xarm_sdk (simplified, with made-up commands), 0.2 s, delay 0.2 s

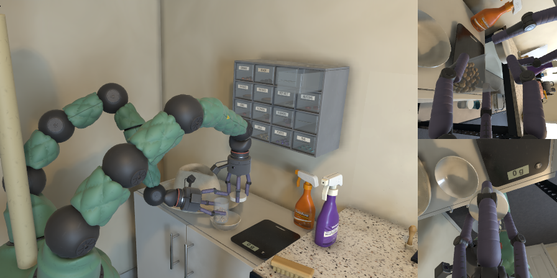R 635 -140 175, 0 0 -100, 21 -98 0, 61. L 583 -113 147, 85 -46 -25, 22 -12 97, 65. Camera -207 -887 722, 65 70 -29, 74 -68 2
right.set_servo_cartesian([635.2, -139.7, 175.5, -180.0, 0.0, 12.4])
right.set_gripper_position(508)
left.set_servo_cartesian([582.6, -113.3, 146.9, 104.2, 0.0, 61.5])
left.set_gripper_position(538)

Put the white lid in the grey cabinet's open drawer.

right.set_servo_cartesian([666.6, -156.2, 205.7, -180.0, -4.2, 5.5])
right.set_gripper_position(421)
left.set_servo_cartesian([577.7, -107.6, 147.2, 104.2, 0.0, 61.5])
left.set_gripper_position(425)
